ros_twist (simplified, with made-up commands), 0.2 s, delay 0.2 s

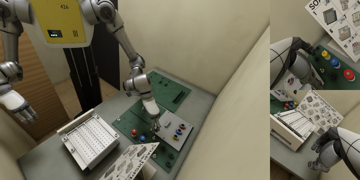R 466 -163 214, 6 6 -100, 73 68 9, 33, tips 15 26 135, 25 75 135, 6 76 135, -11 76 131. L 552 416 158, 3 0 -100, -93 -37 -2, 104, tips 9 10 133, 26 -112 135, 7 -113 136, -11 -44 71. Base. Camera 916 234 752, -72 18 -67, 19 98 6

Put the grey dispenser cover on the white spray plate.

right_twist: {linear: {x: 0.002, y: 0.001, z: -0.001}, angular: {x: 0.00, y: 0.00, z: 0.00}}
right_gripper: {position: 0.033}
right_thumb: {thumb_x: 0.000, thumb_y: 0.000, thumb_z: 0.000}
right_index: {index_x: 0.000, index_y: 0.000, index_z: 0.000}
right_middle: {middle_x: 0.000, middle_y: 0.000, middle_z: 0.000}
right_ring: {ring_x: 0.000, ring_y: 0.000, ring_z: 0.000}
left_twist: {linear: {x: -0.015, y: 0.308, z: -0.148}, angular: {x: -0.02, y: 0.01, z: 0.27}}
left_gripper: {position: 0.103}
left_thumb: {thumb_x: 0.000, thumb_y: 0.000, thumb_z: 0.000}
left_index: {index_x: 0.000, index_y: 0.000, index_z: 0.000}
left_middle: {middle_x: 0.000, middle_y: 0.000, middle_z: 0.000}
left_ring: {ring_x: 0.000, ring_y: 0.000, ring_z: 0.000}
cmd_vel: {linear: {x: 0.000, y: 0.000}, angular: {z: 0.00}}
